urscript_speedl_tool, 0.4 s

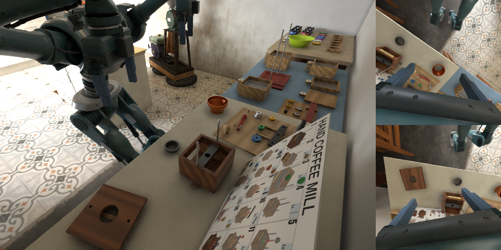R -162 204 406, 0 100 0, 23 0 97, 110. L -7 177 765, 0 100 0, 23 0 97, 110. Base. Camera 512, -1 62 79, 100 2 0

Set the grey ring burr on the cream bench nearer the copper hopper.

speedl(in_tool([0.000, 0.000, 0.000, 0.00, 0.00, 0.00]), a=5) # right
rq_move(0) # right
speedl(in_tool([0.000, 0.000, 0.000, 0.00, 0.00, 0.00]), a=5) # left
rq_move(0) # left
set_base([0.007, -0.170, 0.207])
